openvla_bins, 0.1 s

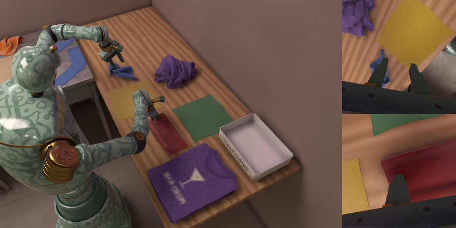R -75 22 1503, 34 48 81, 46 66 -58, 0. L -279 -266 1454, 26 52 81, -63 73 -26, 44. Base. Camera 1984, -3 -64 -77

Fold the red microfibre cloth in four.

128 125 123 128 128 128 2 128 128 128 128 128 128 101 128 128 128
